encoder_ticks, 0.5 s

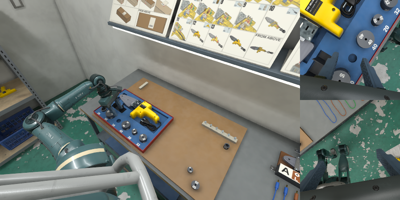R joints -16 135 41 95 -45 100 -147, 381 -292 1159, 0 0 -100, 0 -100 0, 110. L joints 96 122 -88 105 -74 90 -64, 230 558 915, 23 -25 -94, -74 -67 0, 49. Torso joints 308. Base. Camera 152 -43 1561, 30 64 -71, 89 -46 -4
1867,3587,2517,3132,1542,3188,371,110,3145,3433,1050,3241,1211,3067,1324,49,308,0,0,2048

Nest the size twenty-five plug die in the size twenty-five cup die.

1867,3585,2516,3135,1540,3185,372,110,3145,3342,1024,3427,1182,2970,1585,49,310,0,0,2048
